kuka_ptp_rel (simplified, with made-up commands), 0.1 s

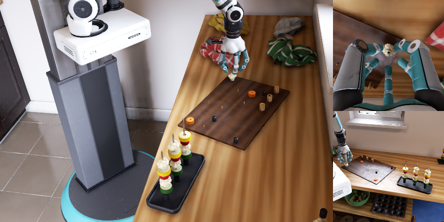R joints -58 49 95 0 36 -18, 357 479 892, 0 0 -100, 24 97 0, 45, tips 0 -31 147, 30 -10 147, 18 25 146, -18 25 147, -29 -10 147. Torso joints 780. Base. Camera 1431 -606 1797, -67 45 -59, 61 79 -8

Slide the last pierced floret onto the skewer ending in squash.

PTP_REL {A1 0.01, A2 0.22, A3 -0.11, A4 0.00, A5 -0.10, A6 -0.01}
GRIP(45.1)
